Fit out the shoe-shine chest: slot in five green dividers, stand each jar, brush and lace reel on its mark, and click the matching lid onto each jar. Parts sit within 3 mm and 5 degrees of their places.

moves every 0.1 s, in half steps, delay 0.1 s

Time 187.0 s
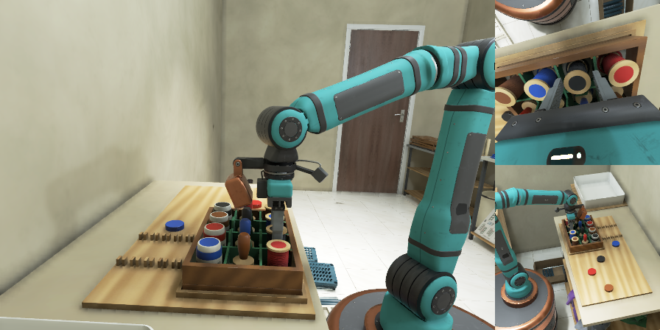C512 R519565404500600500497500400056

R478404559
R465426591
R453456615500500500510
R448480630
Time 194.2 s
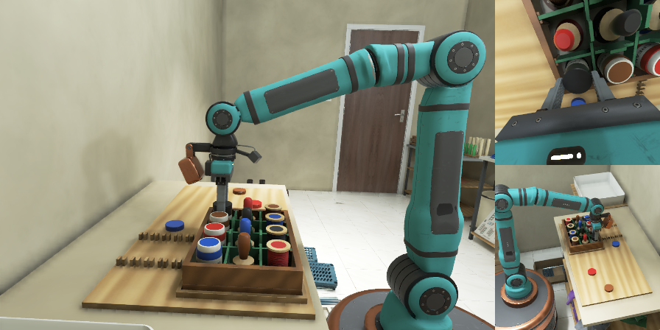C512 R486566441499600500497500400052

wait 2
R502506498
R502498500
R502494500
R502492500500500500511
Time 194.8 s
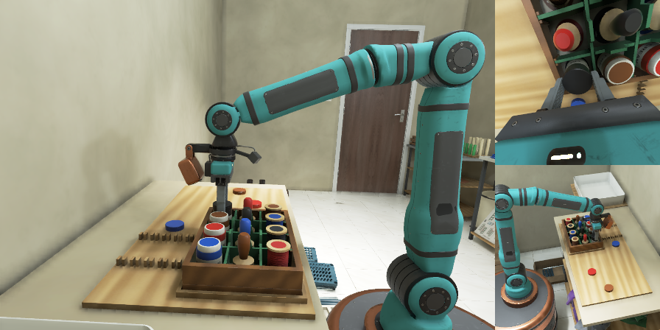C512 R486566441500600500497500400051

hold
hold
hold
R502492500
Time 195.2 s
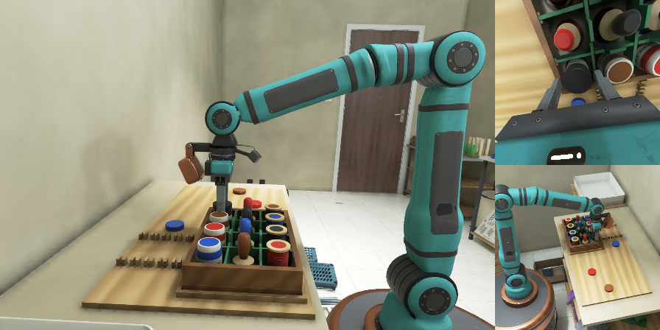C512 R486566441500600500497500400062

R498474500
R490454502
R460446509
R426454518
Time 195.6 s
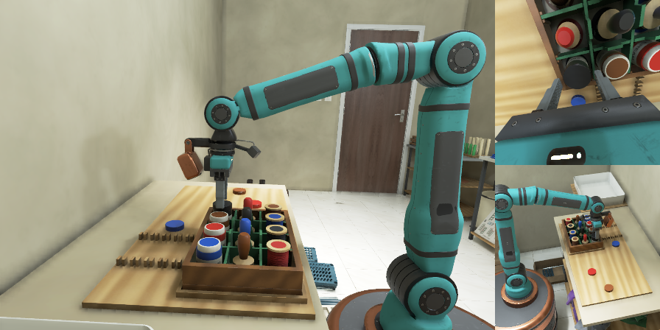C512 R485561441499600500497500400062

R397472525
R383490529500500500504
R381512530
R387534527
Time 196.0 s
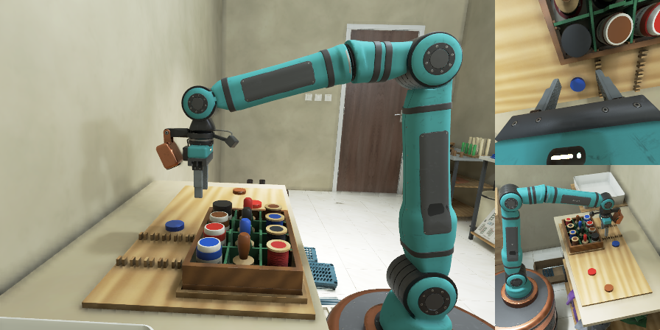C512 R470557445500600500497500400066

R407564523
R430586518
R458586511
R480570505
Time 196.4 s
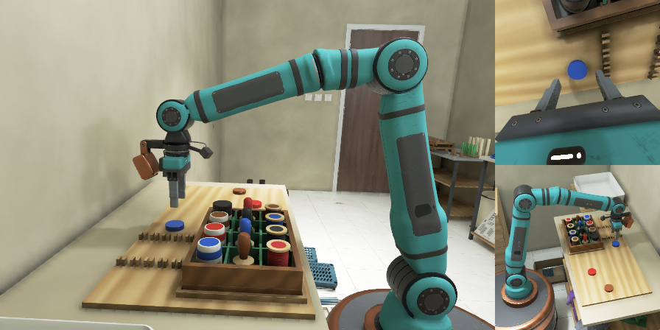C512 R454570449500600500497500400066

R494542502
R500518500
hold
hold
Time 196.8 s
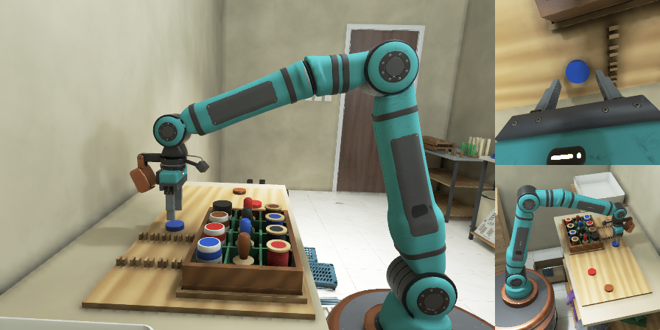C512 R453575449500600500497500400066

hold
R500512500
R500526498
R500540498
R500544498
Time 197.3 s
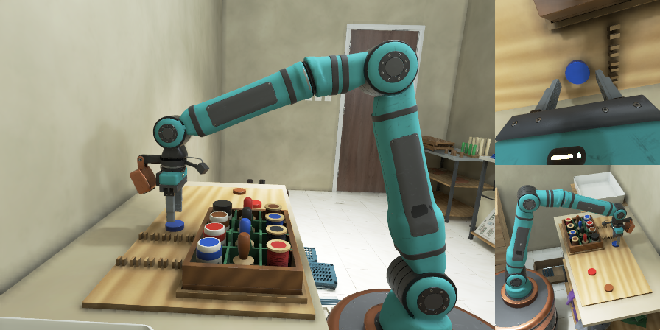C512 R452578449500600500497500400066

R502538500
R502526500
hold
R502504500
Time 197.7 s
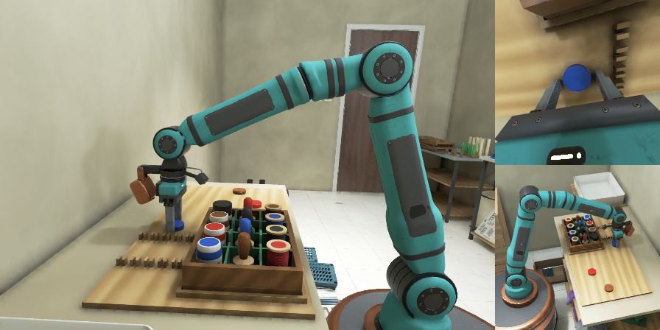C512 R452584449500600500497500400066

hold
R502498500500500500474
hold
hold
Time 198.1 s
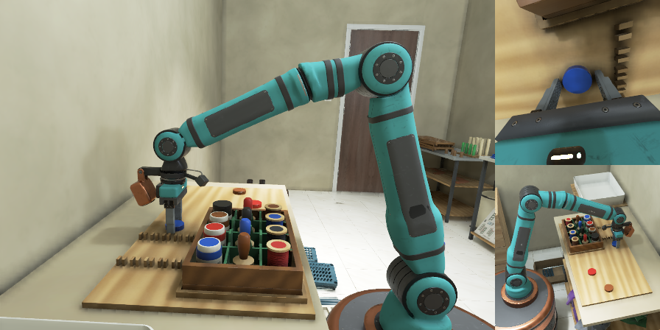C512 R452585449500600500497500400054

hold
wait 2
R502474498
R502448496
R508414484
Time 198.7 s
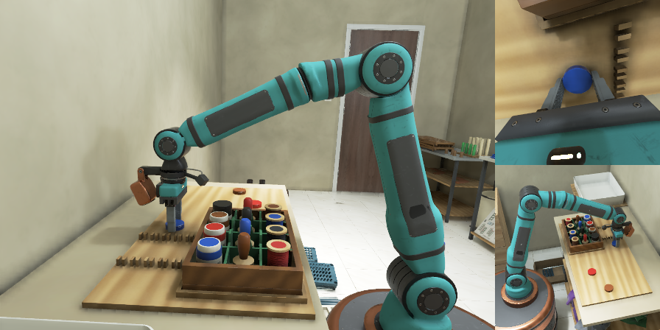C512 R452583449500600500497500400051

R517396469
R528396445
R542408425
R549428405
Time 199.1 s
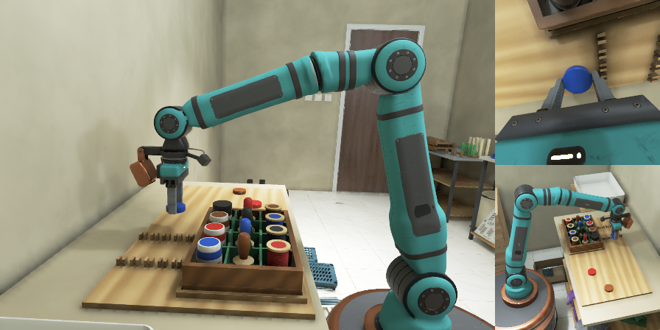C512 R455568444499600500497500400051

R557446394
R561464386
R563476384
R563488382
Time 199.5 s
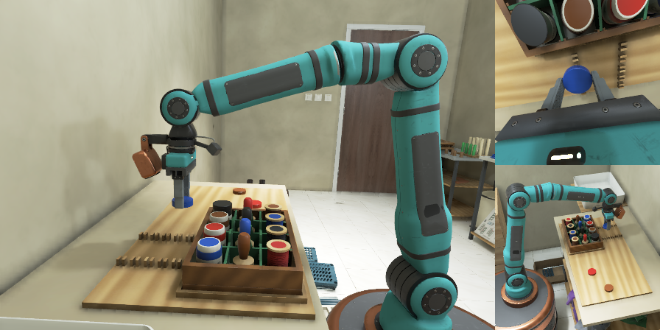C512 R465559425499600500497500400051

R563494382
R563496380
R565498380
R565498380
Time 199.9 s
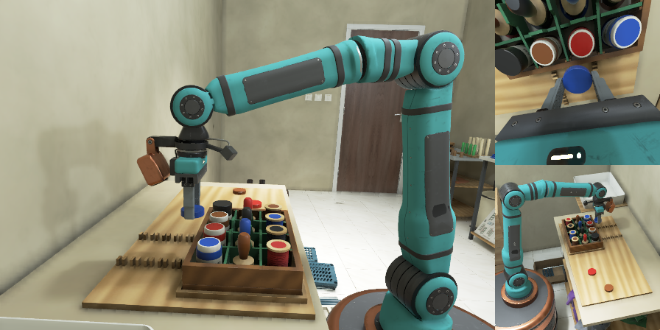C512 R475559405500600501497501400051

R563500384
R551502404
R538504429
R523502459
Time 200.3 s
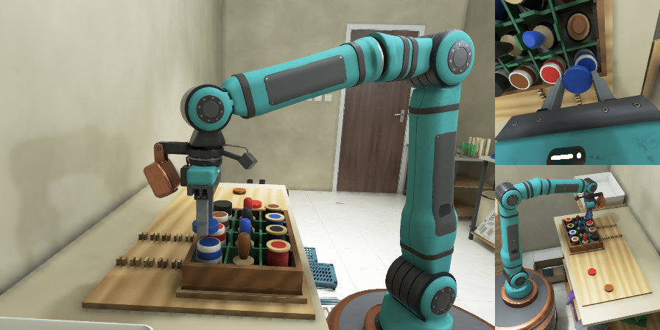C512 R483559390500600501497501400051

hold
hold
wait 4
R502498504
hold
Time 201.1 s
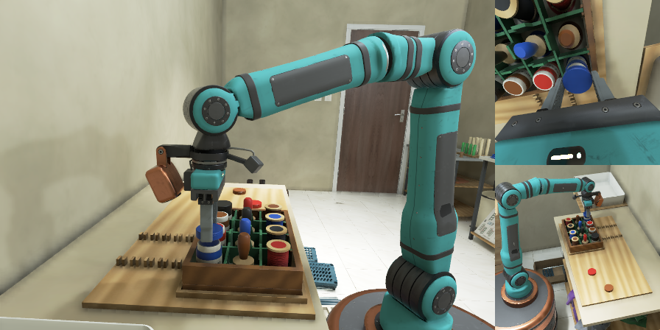C512 R485560386500600500497500400051

hold
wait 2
R500506500
R498514500
R498522500
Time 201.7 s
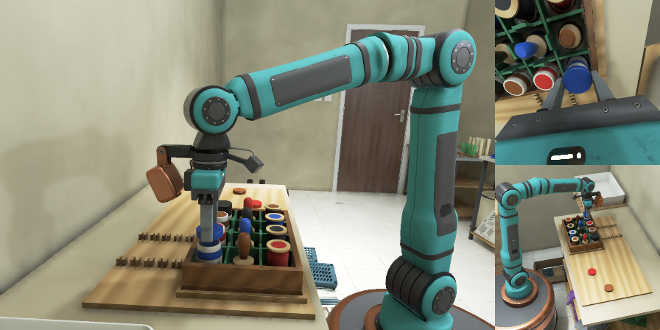C512 R485560387500600500497500400051

R500522502
R502522502
R502520502
R502518502
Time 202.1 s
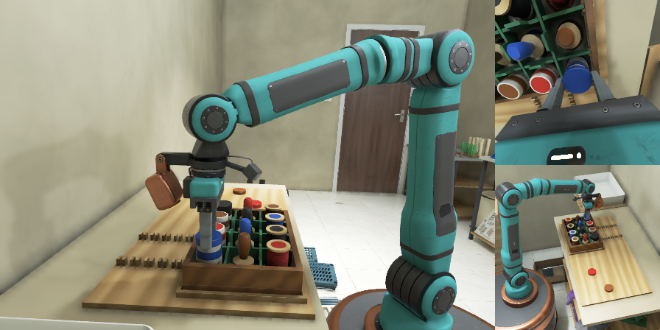C512 R484564387500600500497500400051

R502518502
R502518502
R502522500
R502522500
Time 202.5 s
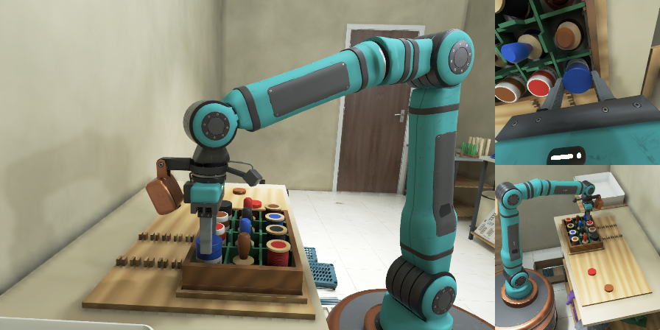C512 R485566387499600500497500400051

hold
hold
hold
hold
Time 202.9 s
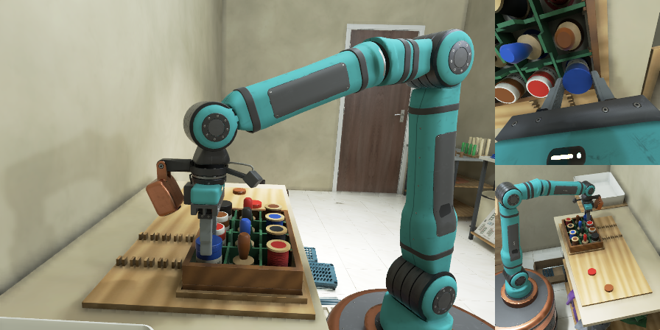C512 R485566387499600500497500400051

R502510502
R502502502
R502498502
R502494500500502500511
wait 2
R502494502500500500500
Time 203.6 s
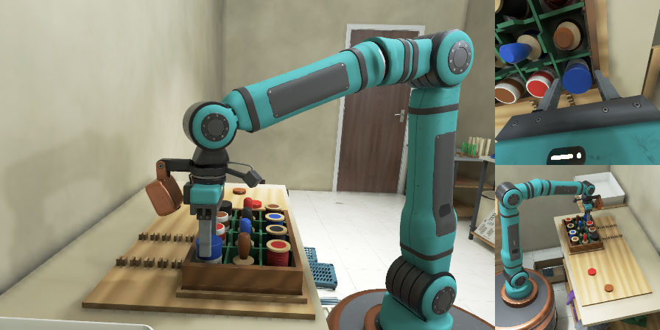C512 R484566387500600500496500400062

R502492502
R502470502
R504446510
R509430542
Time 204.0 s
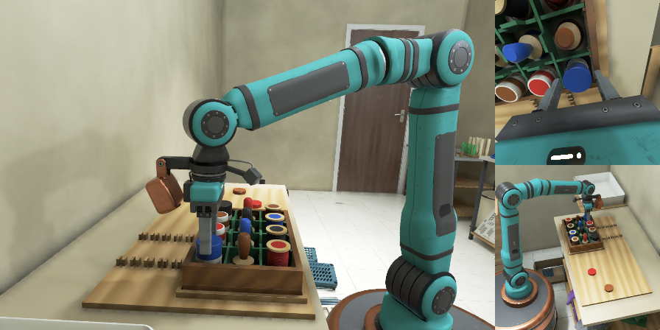C512 R485563387500600500497500400062

R519430581
R526448617
R533468637500500500504
R533484645
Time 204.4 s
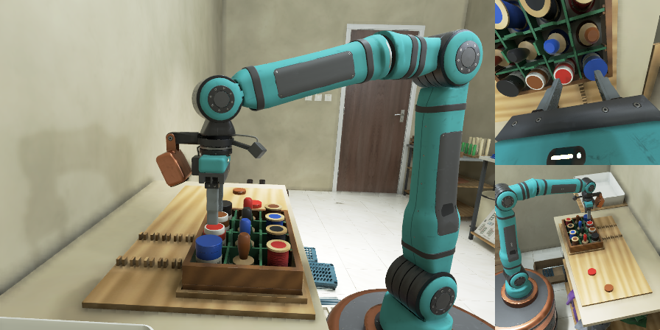C512 R487554399500600500497500400062

R535494649
R535498649
R535498651
R533498651
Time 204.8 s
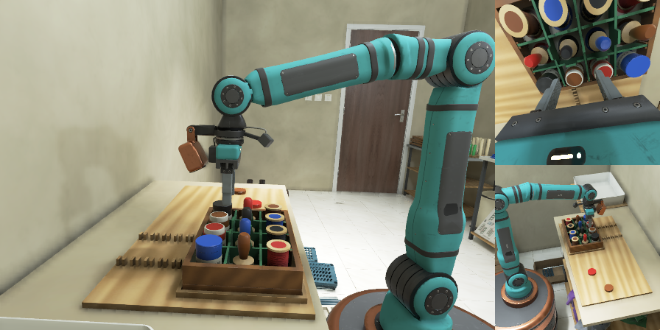C512 R493553426500600499497499400066

R533498651
R533500651
R535504649
R535506649
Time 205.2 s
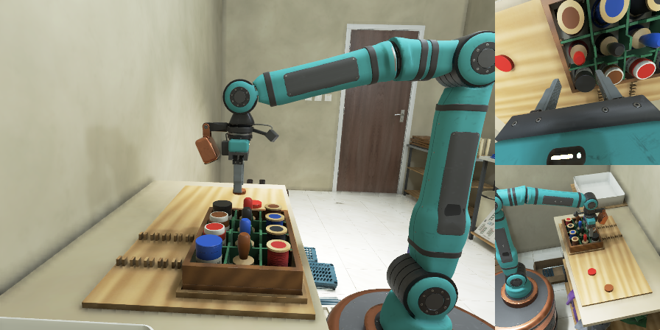C512 R498553450500600499497499400066

R535510649
R535516649
R533524649
R533536645
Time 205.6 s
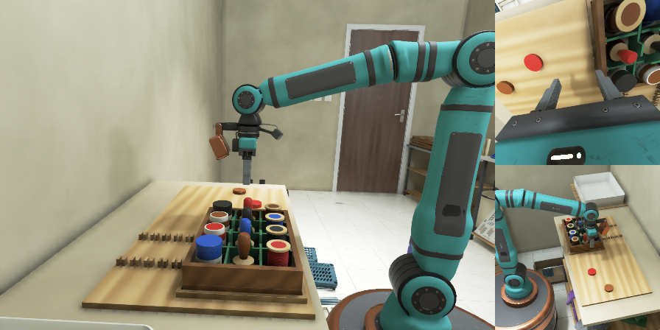C512 R504555473499600499497499400066

R531548641
R530570627
R526586609
R519588575
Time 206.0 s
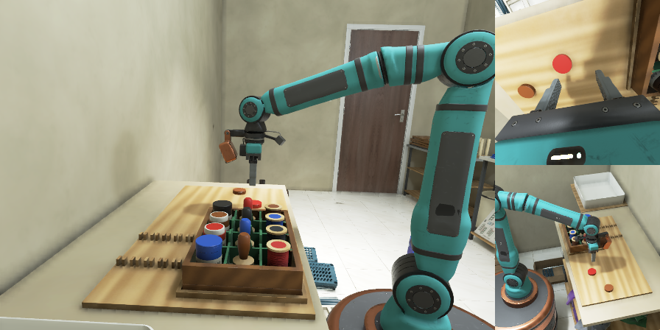C512 R508565494500600499496499400066

R512576546
R507548520
hold
hold
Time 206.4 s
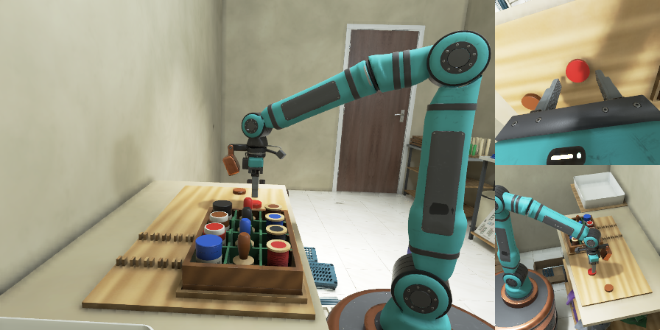C512 R509575500500600500497500400066

hold
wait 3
R502498496
hold
hold
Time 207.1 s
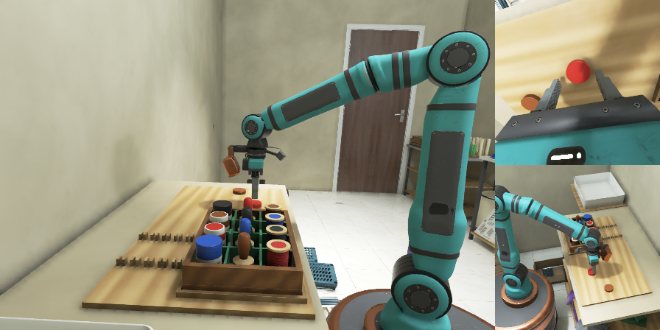C512 R509575500500600500497500400066

hold
R500498498
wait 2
R500512498
R500526498
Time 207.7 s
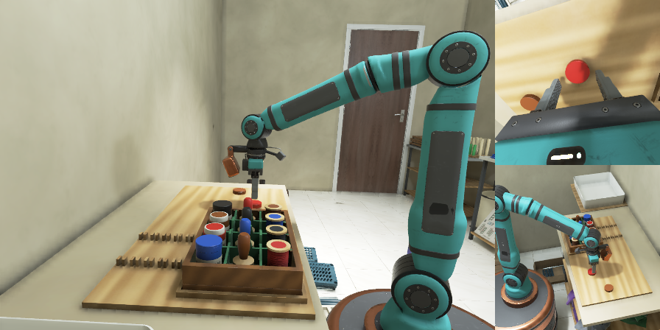C512 R509575500500600500497500400066

R500540498
R502544500
R502536500
R502526500
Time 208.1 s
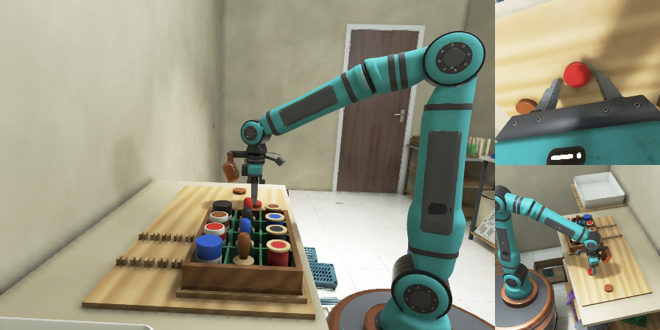C512 R509581500500600500497500400066

hold
R502504498
hold
R502498498500500500474
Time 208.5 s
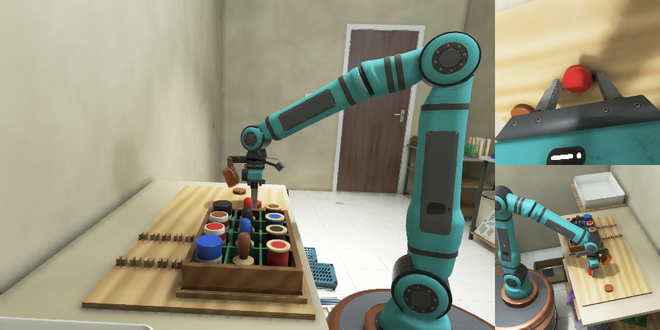C512 R509585500500600500497500400066

hold
hold
hold
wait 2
R502472498
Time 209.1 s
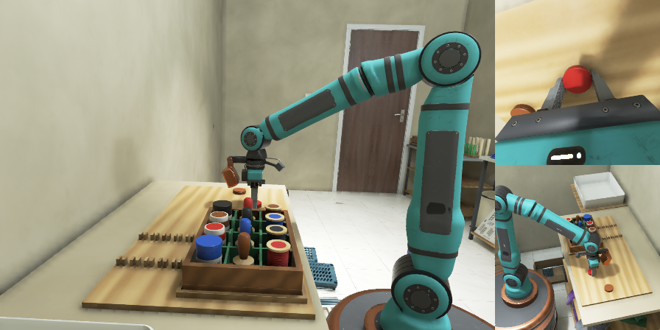C512 R509585500500600500497500400051

R500444494
R497408482
R493388462
R486384436
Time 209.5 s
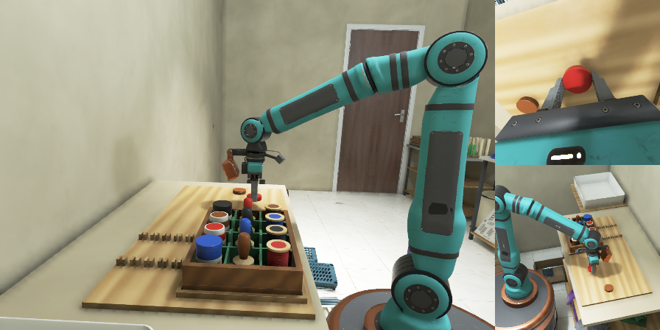C512 R509576498500600500497500400051

R481396413
R474416391
R470434377
R468452367
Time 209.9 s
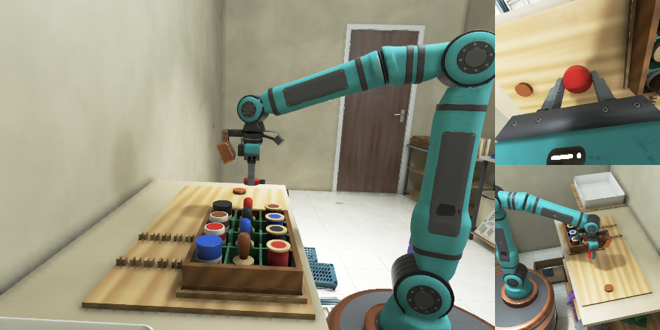C512 R504559482500600500497500400051

R467464363
R467476359
R467486357
R467492357
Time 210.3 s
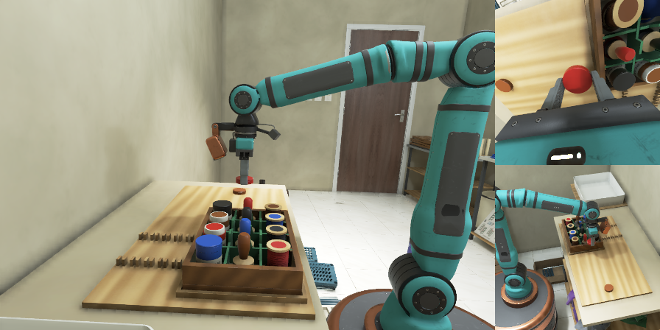C512 R500554463500600501497501400051

R467496357
R467498357
R465500357
R465504357
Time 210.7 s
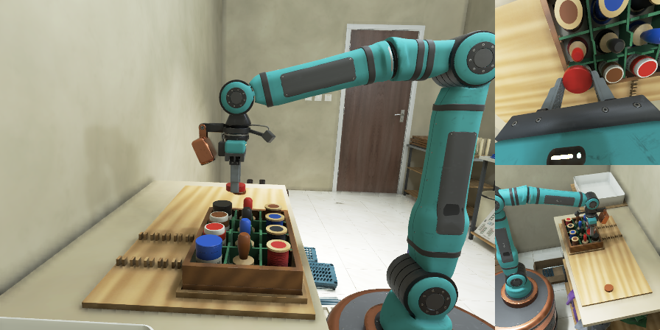C512 R494553440500600501497501400051

R465506359
R465512359
R468518365
R472526391
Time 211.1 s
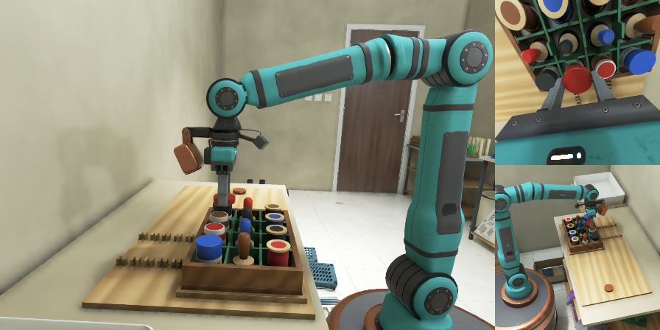C512 R488555415500600501497501400051

R481530423
R491526458
R497514482
hold
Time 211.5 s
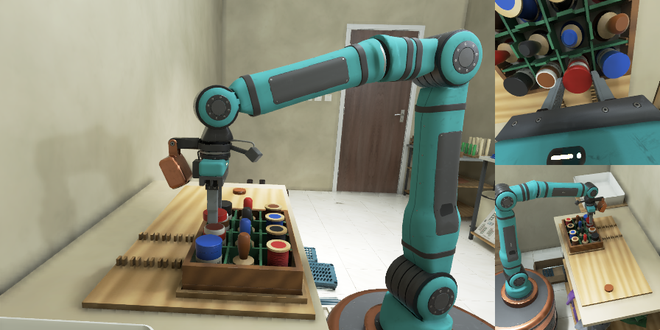C512 R485559405500600500497500400051

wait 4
R502498502
hold
hold
R500508502
R500516502
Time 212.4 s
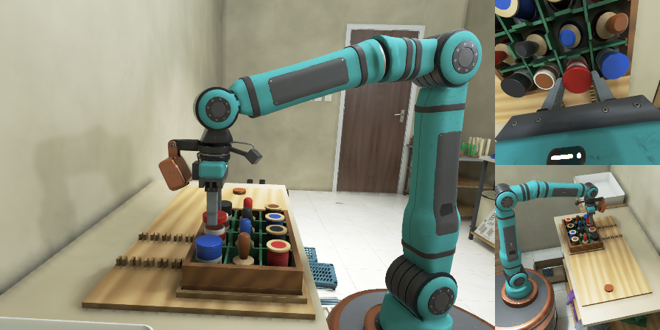C512 R485559405500600500497500400051

R500522502
R502522502
R502520502
R502520500
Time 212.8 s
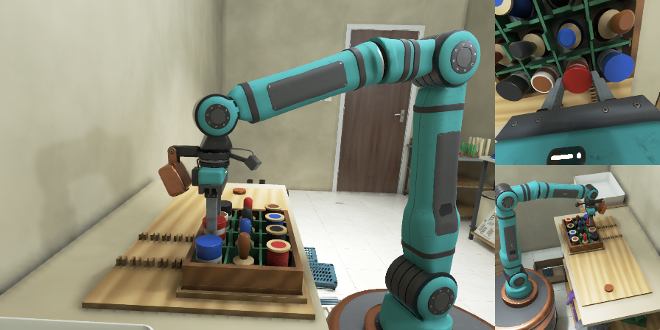C512 R485563405500600500497500400051

R502520500
R502520500
R502518502
R502522502
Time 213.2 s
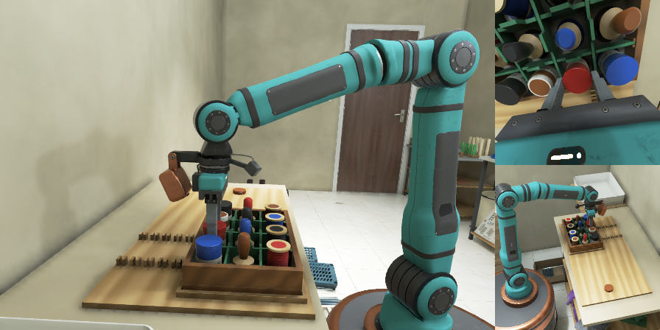C512 R485566405500600500497500400051

hold
R502522502
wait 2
R502512500
R502504500
R502500500
R502498502500500500511
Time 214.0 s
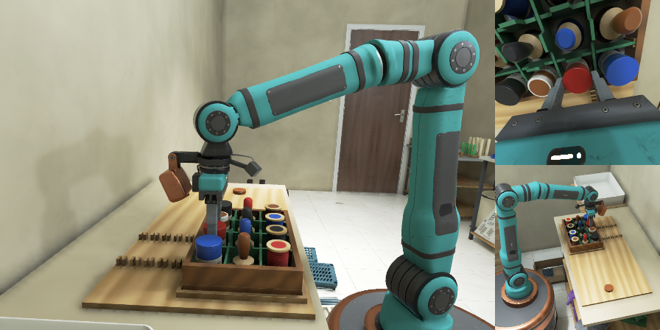C512 R485566405500600500497500400051

hold
hold
hold
R502492500
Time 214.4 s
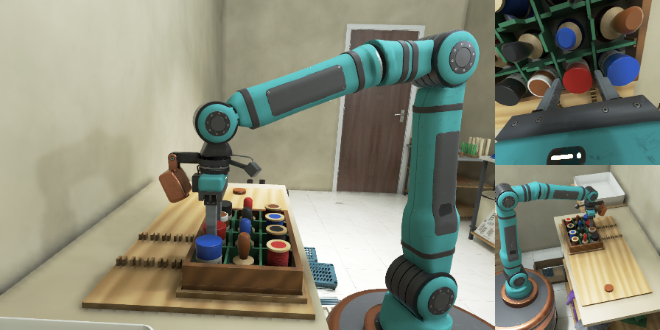C512 R485566405500600500497500400062

R502470500
R502446508
R505428536
R506424570
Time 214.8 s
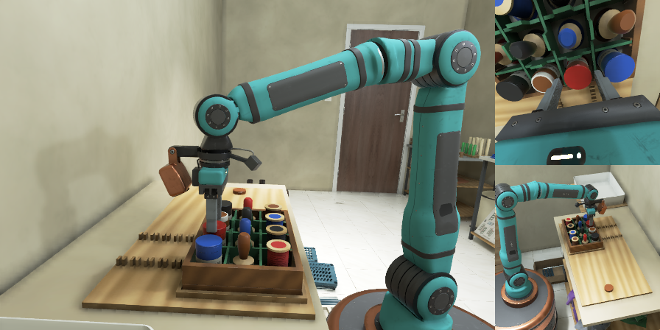C512 R485561406500600500497500400062

R509444606
R510466628500500500504
R513484640
R513494644
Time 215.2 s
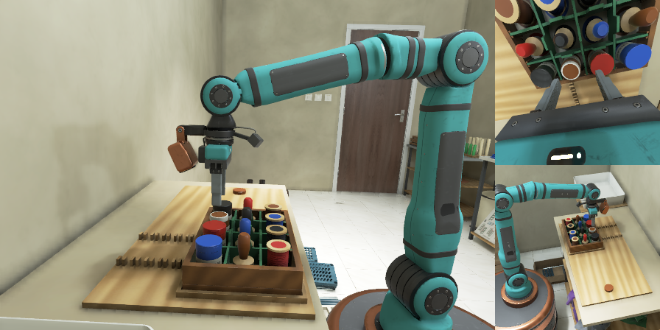C512 R486553425500600499497499400066

R513498646
R513500646
R513500646
R515498646
